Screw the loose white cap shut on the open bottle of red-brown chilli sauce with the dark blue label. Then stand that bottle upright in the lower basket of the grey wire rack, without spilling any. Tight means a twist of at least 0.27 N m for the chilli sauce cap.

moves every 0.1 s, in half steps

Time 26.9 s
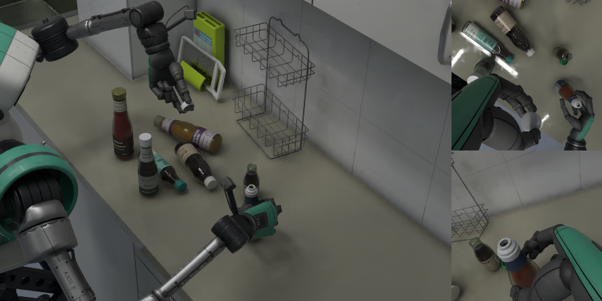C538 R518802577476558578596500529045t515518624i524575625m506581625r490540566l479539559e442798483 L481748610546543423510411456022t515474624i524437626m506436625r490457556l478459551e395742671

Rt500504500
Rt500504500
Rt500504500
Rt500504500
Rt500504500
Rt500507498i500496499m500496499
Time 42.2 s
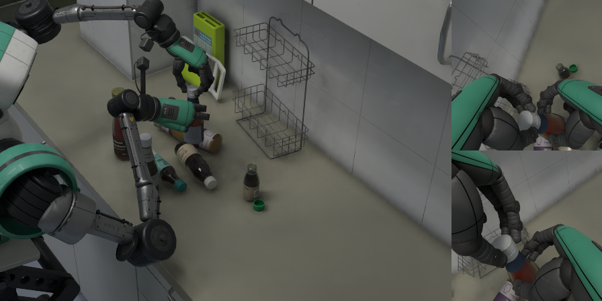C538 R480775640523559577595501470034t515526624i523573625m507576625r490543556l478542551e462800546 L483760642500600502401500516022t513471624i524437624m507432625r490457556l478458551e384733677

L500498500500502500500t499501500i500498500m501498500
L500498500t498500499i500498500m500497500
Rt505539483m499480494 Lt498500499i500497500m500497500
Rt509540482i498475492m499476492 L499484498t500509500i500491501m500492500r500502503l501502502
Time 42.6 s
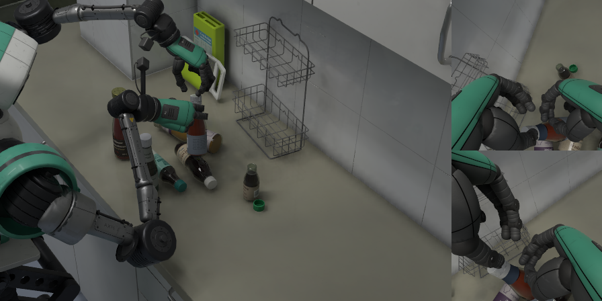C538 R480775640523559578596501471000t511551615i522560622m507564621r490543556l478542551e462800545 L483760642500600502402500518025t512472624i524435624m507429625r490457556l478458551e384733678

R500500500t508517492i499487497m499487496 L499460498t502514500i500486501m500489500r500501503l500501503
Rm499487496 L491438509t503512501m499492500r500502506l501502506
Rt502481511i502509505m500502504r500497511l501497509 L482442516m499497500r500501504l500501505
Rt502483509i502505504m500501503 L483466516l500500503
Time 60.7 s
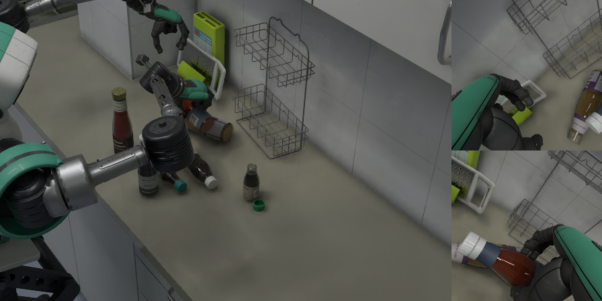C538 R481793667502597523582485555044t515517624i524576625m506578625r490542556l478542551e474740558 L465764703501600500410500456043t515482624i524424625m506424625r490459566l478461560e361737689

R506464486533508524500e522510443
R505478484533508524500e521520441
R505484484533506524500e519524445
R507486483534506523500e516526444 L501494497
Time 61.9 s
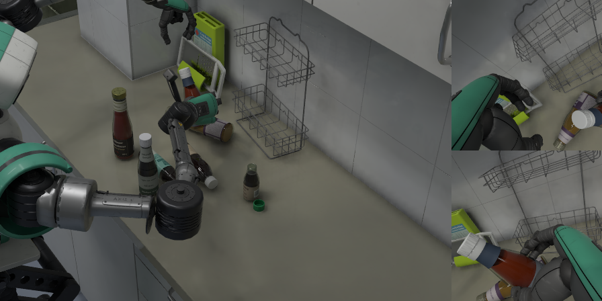C538 R482784661472554579594497535044t514517624i524576625m506578625r490542556l478542551e480759528 L472747686501600499417500445043t515482624i524424625m506424625r490459566l478461560e371728683

R503492485533506524500e493544470 L527462432500492500500e541468465
R502494486533506524500e491548473 L529476431500494500500e540472463
R501492488532506522500e488552477 L529490435
R502494490531506520500e485558481 L529498440
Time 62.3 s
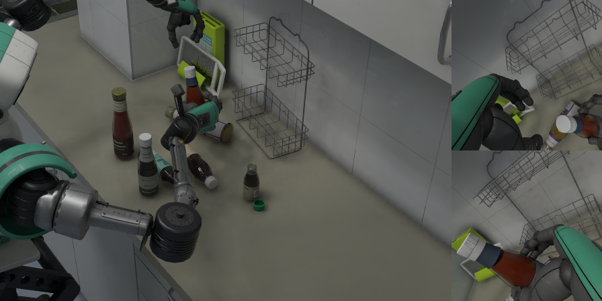C538 R483782658469530590595504531044t514517624i524576625m506578625r490542556l478542551e478769523 L478742672501600500419501441043t515482624i524424625m506424625r490459566l478461560e379722676

R502492490528506519500e481560485 L527504448
R500496491524506517500e478564489 L523506454
R499494494520504512500e477556494 L519504463
R499496494515504510500 L514504470
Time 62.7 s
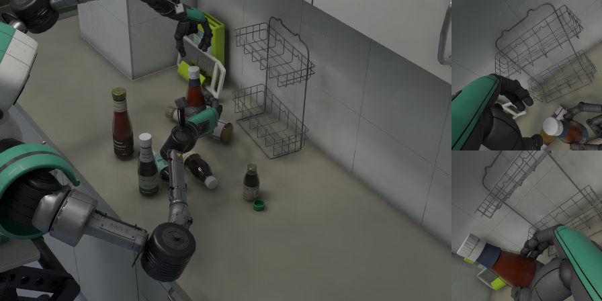C538 R483780657470511595595510529044t514517624i524576625m506578625r490542556l478542551e474781520 L483743663501600500419501441043t515482624i524424625m506424625r490459566l478461560e384721671

L509500482
R499498498504500503500 L503500492
hold
hold
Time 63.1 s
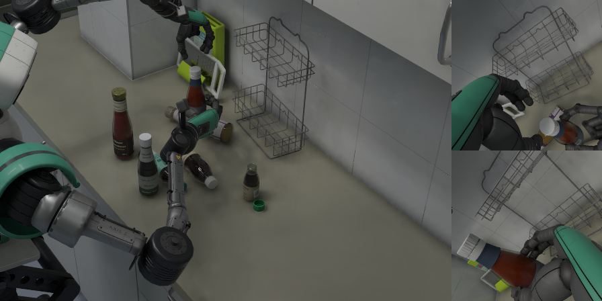C538 R484780657471506595595512528044t514517624i524576625m506578625r490542556l478542551e473783520 L484743660501600500419501441043t515482624i524424625m506424625r490459566l478461560e386721670

hold
hold
hold
R497496499
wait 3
L499516494t500498500m500501500
L500532491498500501500t500492499i499503500m500504499r500500498l501500499
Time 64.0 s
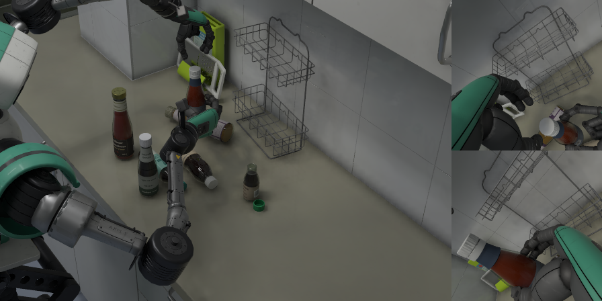C538 R483779656471506595595512528044t514517624i524576625m506578625r490542556l478542551e473783520 L484744660501600500419501441043t515482624i524424625m506424625r490459566l478461560e386721671

L500542491t500498500i499500500m500501500r500501500l501500500
L501538493t500492499i499504500m500504499r500500498l501500498
L499534494t500503501i500500501m500500501r500500501l500501500
L498528496
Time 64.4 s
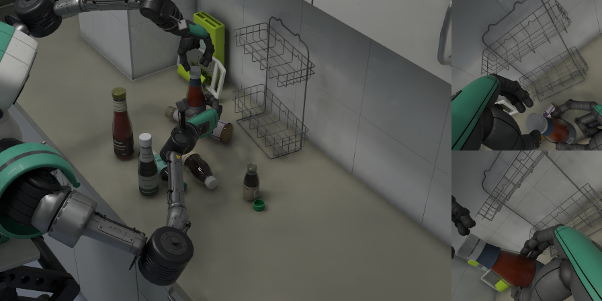C538 R483779657471506595595512528044t514517624i524576625m506578625r490542556l478542551e473783520 L485751659501600499419500441035t515476623i523426625m506427625r490460565l479461559e386725672

L497522499i501499500r500500501l500500501
L497518499m500499500
L499510498t500501500
hold
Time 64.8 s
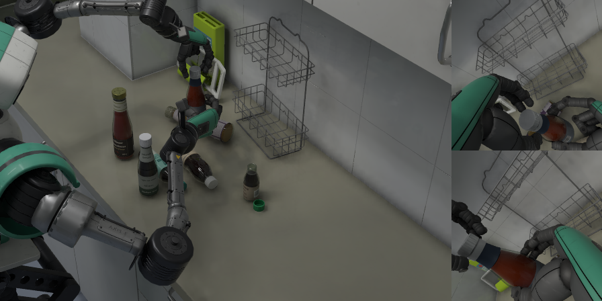C538 R483779657471506595595512528044t514517624i524576625m506578625r490542556l478542551e473783520 L484756659501600499419500441039t515480624i524426625m506426626r490460566l479461560e385727674

hold
Rt507544483r499501499
hold
L498498501t500494500i500505500m500506500
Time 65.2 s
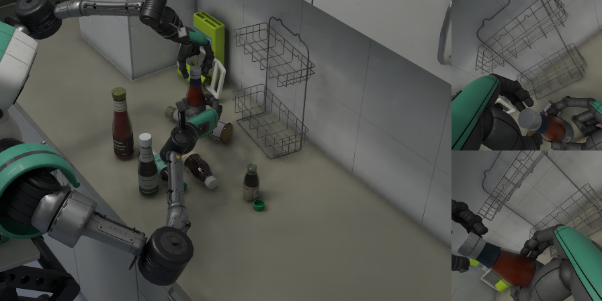C538 R483779656471506595595512528044t515517624i524576625m506578625r490543556l478542551e473783520 L484756658501600499419500441040t515480624i524426625m506425625r490460566l479461560e385727674

L498498501500498500500t500489500i500511500m500512500
Lt500488500i500512500m500512500
L500498500500500500500t500496499i499502500m500502499
Lt502484495i498506498m500506497r500500498l500500498
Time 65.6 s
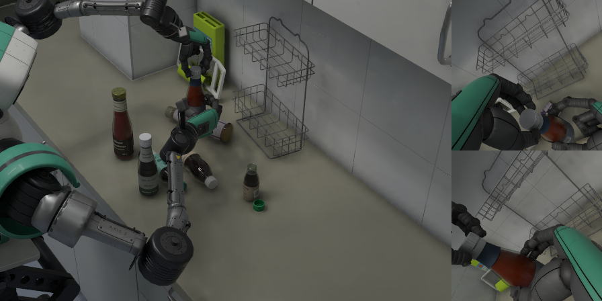C538 R483779656471506595595512528044t515517624i524576625m506578625r489543556l478542551e473783520 L484756659500600499419500441025t515473625i524433626m506434626r490460566l479461560e386726673

Lt504468487i497513495m499513493r500500497
L497498499500504500500t505460480i497520492m499519490l501500497
L498498501500510500500t505463481r500500497
L498498501500528500500t505462481i498523492m500521491r500500497l501499497
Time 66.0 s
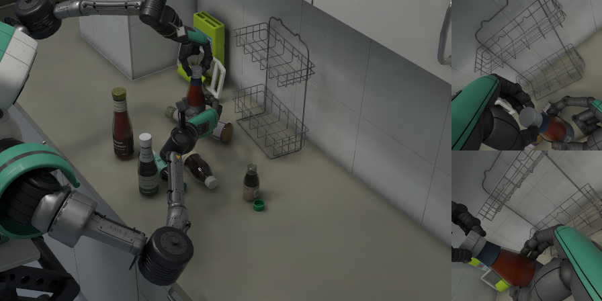C538 R483779656471506595595512529044t516517624i524576625m506577625r489543556l478542551e473783520 L484756659500600499417500445020t515469623i523432625m506435624r490460563l479461557e385727674

Rt503544483 L497500499500556500500e476516524
L497500499499558498500i497524491r500500497l500500498
L497500499499534498500t500462481m498518491r500500497l500500498
Lt496464483i496523492m498516493l500500498
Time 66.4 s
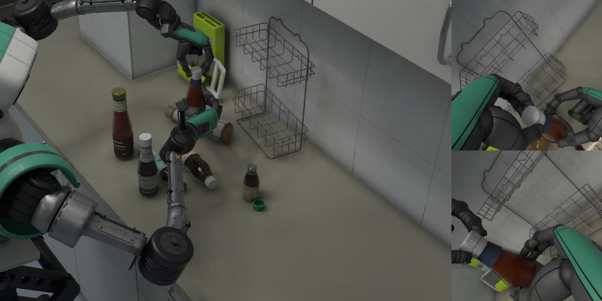C538 R483779657471506596595512528044t515517624i524575625m506577625r489543556l478542551e473784520 L484756659501600499404501472019t522469624i523432625m506438624r490460559l479460554e382730678

L498498496500502500500t494465483i498522492m498514493r500499497l500499498
L499498498t494466484l500499498
Lt494467485i497521493m500513494
L500500500500508500500i497520493r499499499l500499499
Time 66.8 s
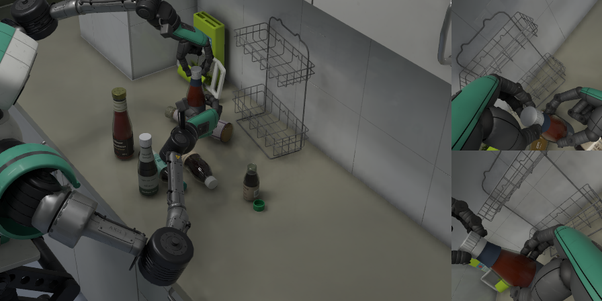C538 R483779656471506596595512528044t515517624i524575625m506577625r489543556l478542551e473784520 L484756659501600499404501472019t520469623i525433625m505437624r491459557l479459551e382730678

L500500500498540501500t494468486
L498498501498568501500
L498498501499558498500t493469486m501512494r500498499
Rt504545483i498477494m500478493 Lt490469486m501510495
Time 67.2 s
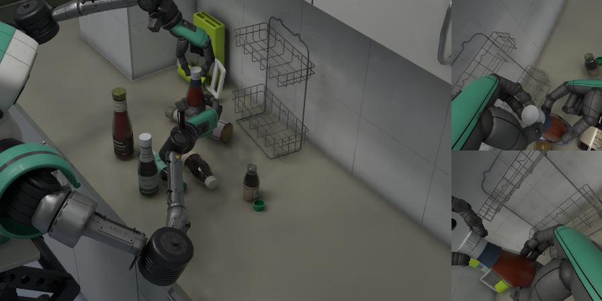C538 R483779656472506596595512527044t515516625i524575625m506577625r489543556l478542551e473784520 L484756659500600499400500503018t524469623i524432625m505440624r490458556l478458551e382734679

Lt487470486m501509496
Lt493471487m500505498
Lt509477490i496520494m500506498
Rt511545483 Lt510487495i498508498m500506498r500500501
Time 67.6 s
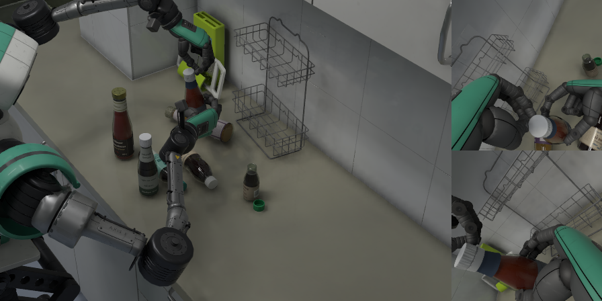C538 R483779656471506595595512529044t507517624i524573625m507578625r489543556l478542551e473784520 L484756659501600499400501506000t511449616i522448621m506442623r490457556l478458551e382735680

Rt514546483 Lt506507503i500493502m500498500r500501502l501502502
Lt504526507i502481504m500487502r500501505l500501504
Rt516546483 Lt503532507i501480503m500483502r500502505l500502505
Lt503534506i501484502m500486502r500501504l500501504
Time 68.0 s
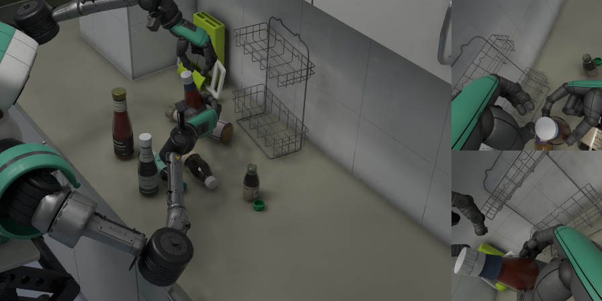C538 R483779656470506595595511529044t507516624i524573625m507578625r489543556l478542551e473784520 L484756659501600499400501507026t513470623i523430625m507428625r490459561l478460555e382735679

Rt520546483i497481495m498476492 Lt503529503l500500502
L497500499500500500500r500500502l500500502
Rt507547482i497477494m499479493 Lt500501500r500500502
Lt499493500
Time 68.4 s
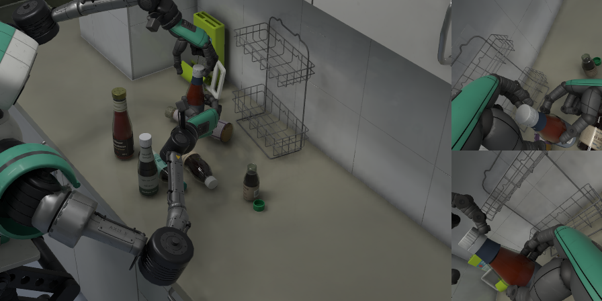C538 R483779657471506595595512529044t521516624i523575625m506575625r489543556l478542551e473783520 L484756659501600499400501507049t516489624i524425625m506424626r490459563l478461558e382735680

Rt501546482m500481493 L500498500t499491500r500500502l501500502
hold
hold
L499498498503496501500r500501501
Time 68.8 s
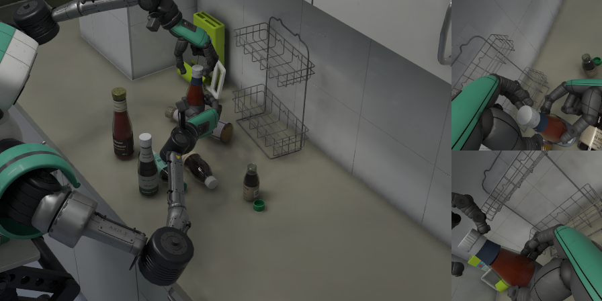C538 R483779656471506595595512528044t519516624i523575625m507576625r489543556l478542551e473783520 L484756659501600499400501507042t515482624i524425625m506424625r490459565l479461559e382735679

Rt502546483m499480493 L498498496503488501500
L499498494504480500500r500501501
L500500491507474501500e500478491
L502500490509472500500
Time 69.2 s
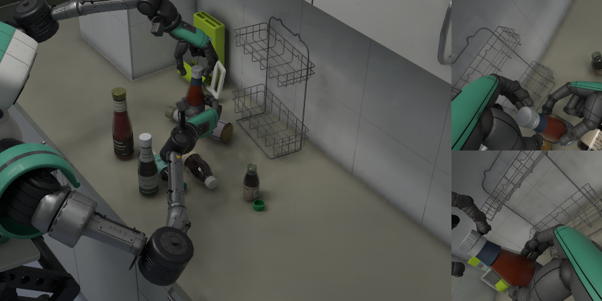C538 R483779657471506595595512528044t517516624i522575625m506576625r489543556l478542551e473783520 L484756658500600503400500492042t515482624i524425625m506424625r490460566l479461559e382732679

L502498490509472500500
Rt502546483 L501500493507474501500
L502498495505478502500
L500500496505482502500
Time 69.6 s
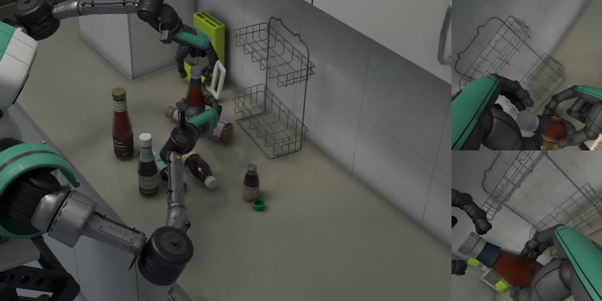C538 R483779656471506595595512528044t515516624i522575625m506577625r489543556l478542551e473783520 L485756657499600507403500475042t515482624i524425625m506424625r490460566l479461559e383729676

L500500496504484500500
L498498496504490500500
L499498498
L500498500500498500500
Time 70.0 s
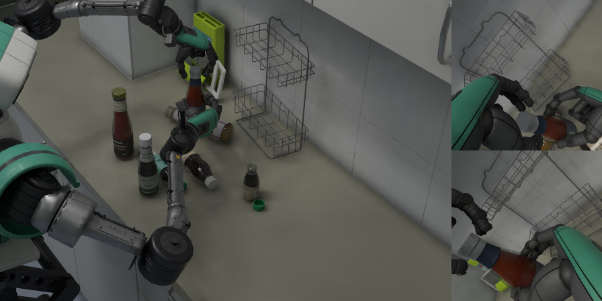C538 R483779656471506595595512528044t514517624i522575625m506577625r489543556l478542551e473783520 L485756657498600509405501469042t515482624i524425625m506424625r490460566l479461559e385727675

hold
hold
L497500504495500498500t500498500i500502500m500503500
L497500511489502497500t500494499m500503499r500500499
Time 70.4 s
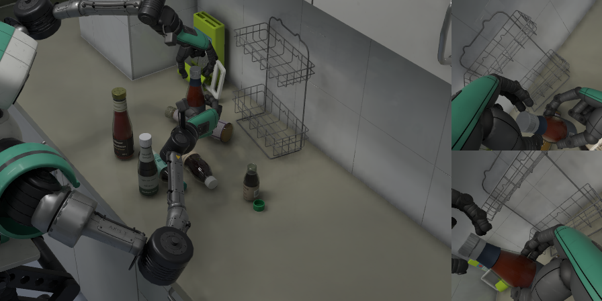C538 R483779656471506595595512528044t514517624i522575625m506577625r489543556l478542551e473783520 L485756657499600507405501469040t515481624i524426625m506426625r490460566l479461559e384728675

L497500515487502496500t500498500m500502500r499500500
L496500513487500496500t500493499i500503500m500504499r500500499
L497500508t501487497i499507499m500507498r500500497l500500497
Lt500501500i500499500m500499500r500500501l500501500
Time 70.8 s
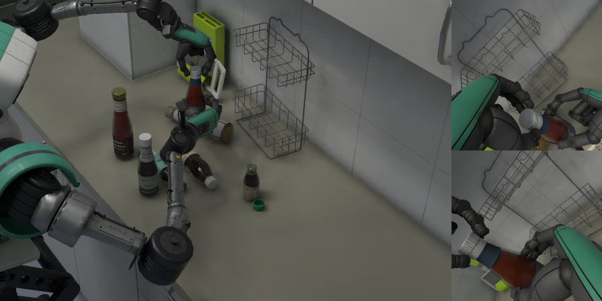C538 R483779657471506595595512528044t515517624i522575625m506577625r489543556l478542551e473783520 L484756659501600499405501469026t516472623i523431625m506432624r490460564l479460558e382730678

Lt499505501i500498500m500497501r500500501
Lt499509502i501496501l500500502
Lt500504501
L500498500t500495500i500504500m500505500
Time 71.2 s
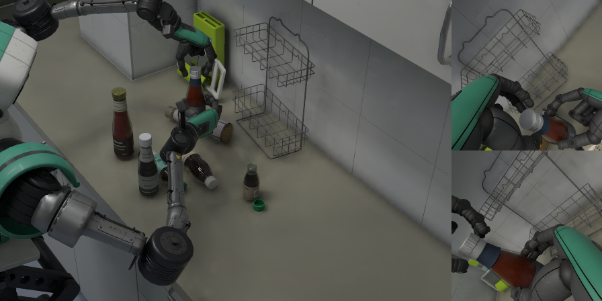C538 R483779656471506595595512528044t514517624i522575625m506577625r489543556l478542551e473783520 L485756659501600499405501469038t515480625i524427626m506427625r490460566l478461560e382730678

L502498499i500506500
L504498498t500494500i500506500m500505500
L502498499t500499500i500505500m500505500
Rt503545483 Lt500501500i500506500m500505500
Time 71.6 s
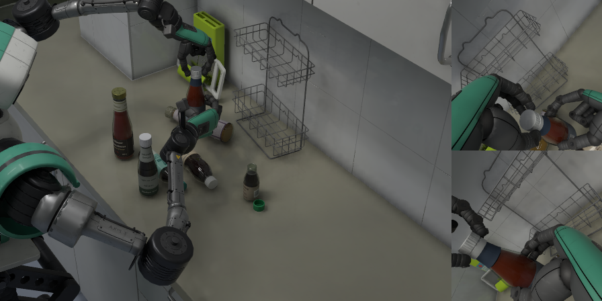C538 R483779656471506595595512528044t515517624i522575625m506577625r489543556l478542551e473783520 L485756659501600500405501469027t515475625i524434626m506433625r490460566l478461560e383730677

Li500506500m500505500
Li500506500m500505500
Lm500505500
Li500500499m500505500
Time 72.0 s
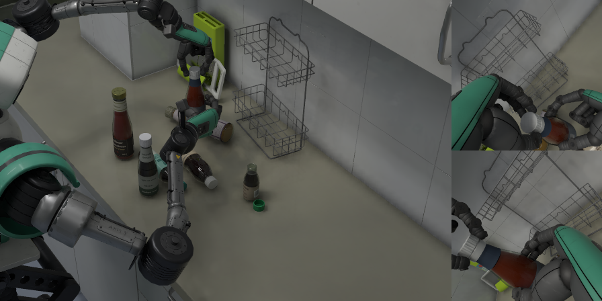C538 R483779657471506595595512528044t512517624i522575625m506577625r489543556l478542551e473783520 L485756659501600500405501469024t515479625i524439626m506439626r490460566l478461560e383730677

Lt500496500i500502500m500501500
Lt501488498i499505499m500503499r500500499l501500499
Rt507545483i499477493m500477492 Lt502480495i498510497m499506496r500500497l501500497
hold
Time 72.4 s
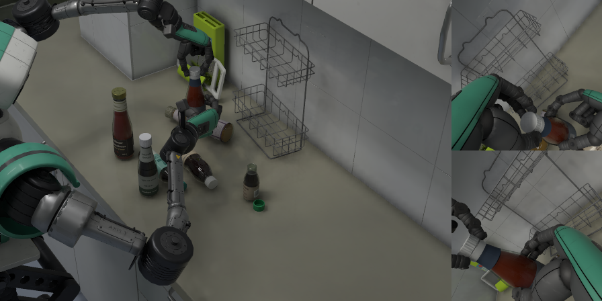C538 R483779657471506595595512528044t512517624i523575625m506577625r489543556l478542551e473783520 L485756659501600500405501469022t515477625i524440626m506440626r490460565l479461559e383730677

Lt501480495i498510496m499508496r500500497
Lm500508497r500500497l501500497
Rt504535490i499482496m500483495 Li498511497
Rt501512498i500494499m500494499 Lt502480495r500500497
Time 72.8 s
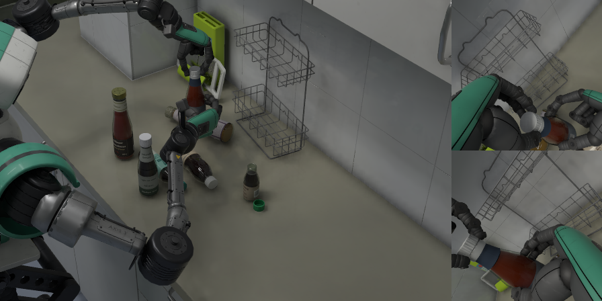C538 R483779657471506595595512528045t514516624i524575625m506577625r489543556l478542551e473783520 L485756659501600499405501469021t515477625i524440626m506441625r490460561l479461555e383730677

Rt500499500i500501500m500501500 Lt502479495m500509497r500500497l500500498
Rt500499500 Ll500500498
Rt500499500i500502500m500502500 Lt502478494i498512496m500509496r500499497l500500498
Rt501499500i500502500m500502500 Ll500499498
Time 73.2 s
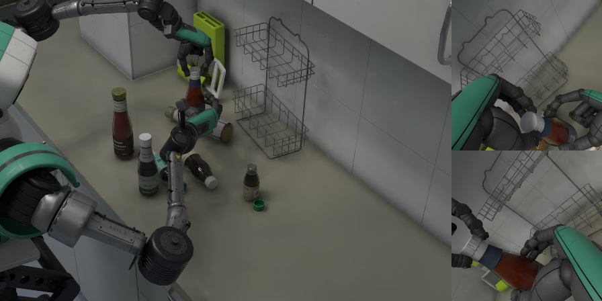C538 R483779657471506595595512529050t513513624i524577625m506579625r489543556l478542551e473783520 L485756659501600500405501469021t515476625i524440626m507440626r491460558l479461553e383730677

Rt501495500i500506500m500505500r500499501l500499501 Lm499510495
Rt502490499i500511500m500510500r500499502l500500503 Lt502477494r499499499
Rt501491500i500511500m500511500r500498506l500499504
Rt501495500i500506500m500506500r500499504l501498506 Li498513495m500510495r499498499l500499499
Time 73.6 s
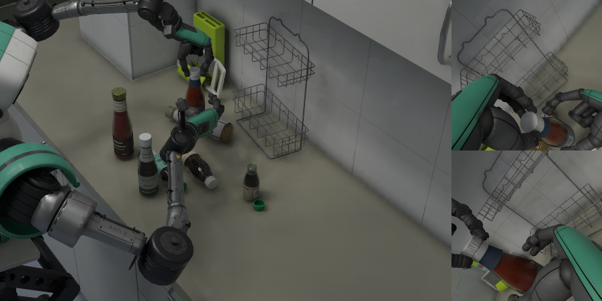C538 R483779657471506595595512529069t514505624i524588625m506590625r490541560l478541554e473783520 L485756659501600500405501469021t515476625i524440626m506441626r490459557l479460552e383730677

Rm500501500r501498504 Lt502476493
Rt501501500m500498500r501498503l501500502 Lm500511495
R500500496r500499503l501500502 Li497513495
R504498482r500500502e494510485
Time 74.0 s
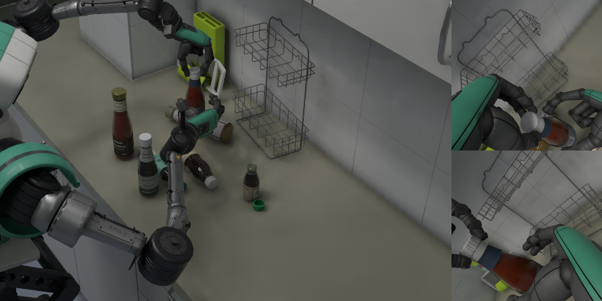C538 R483779656471506595595512528069t515505624i524589625m506589625r490539563l479540558e473783520 L485756659501600500405501469021t514476625i524441626m507440626r490458556l478459551e383730677

R509494466r500500502e490510469
R513494452r500501502l500499501
R512490446
R512492449e488494452
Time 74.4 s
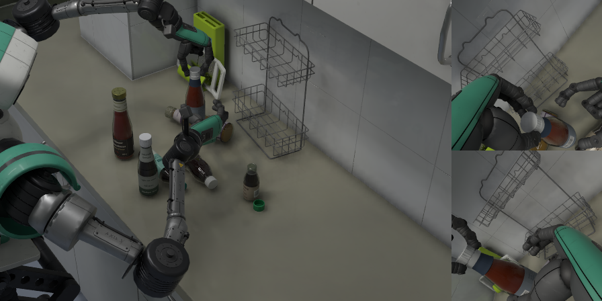C538 R486778647471506595595512528069t515505624i524589625m506588625r490540566l479539560e471783511 L485756659501600500405501469021t514476625i524441626m507441626r490458556l478459551e383730677

R511494456
R507496474
hold
R500500500
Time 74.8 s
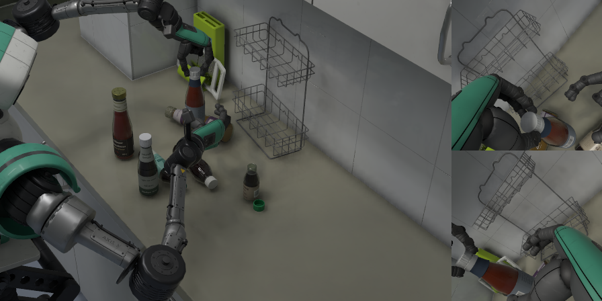C538 R488777642471506595595512528068t515505624i524589625m506588625r490540566l479539560e470782506 L485756659501600500405501469021t514476625i524441626m507441626r490458556l478459551e383730677

hold
hold
hold
R506506499491500496500 L507502496500504500500
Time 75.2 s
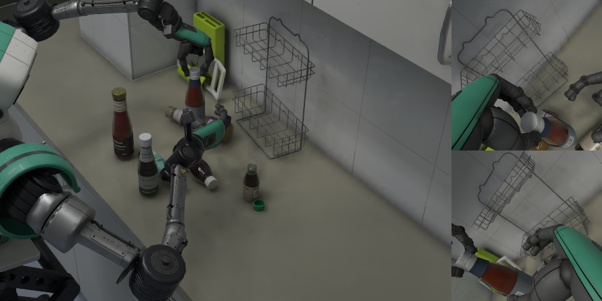C538 R488778642471507595595512528068t515505624i524589625m506588625r490540566l479539560e470782506 L485756659501600500405501469021t514476625i524441626m507441626r490458556l478459551e383730677

R514514497482502491500 L517508493500506500500t504475493r500499500
R523520497475502486500e509480500 L525514491500510500500e519502488
R524524499472502485500e516460505 L531518490500512500500
R526526498469502484500 L537522489500514500500
